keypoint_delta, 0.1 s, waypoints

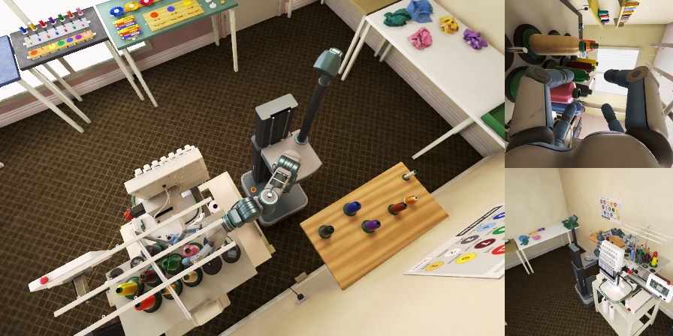R -222 905 56, -83 24 -50, -50 -70 50, 78, tips 0 -48 157, 48 0 158, 0 49 158, -49 0 157. Base. Camera 1338, 1 93 38, 100 -1 0

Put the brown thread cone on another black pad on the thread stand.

R518473502501501505503507498t500499500i500500500m500500500r500500500 B500500500
